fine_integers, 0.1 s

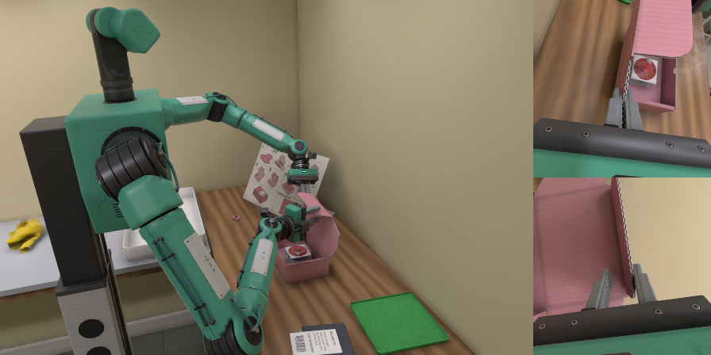R 575 12 213, 88 46 -8, 9 1 100, 31. L 620 207 168, -10 -70 -71, -99 0 14, 2. Base. Camera 145 -1055 807, 23 90 -37, 96 -27 -5
57485,1159,21285,10183,16219,15223,3060,61952,20679,16753,17735,-16695,5804,225,0,0,0

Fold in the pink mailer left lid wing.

54840,-1747,21896,11170,16835,15193,3024,61453,20653,16839,17736,-16871,6360,0,6,3,0
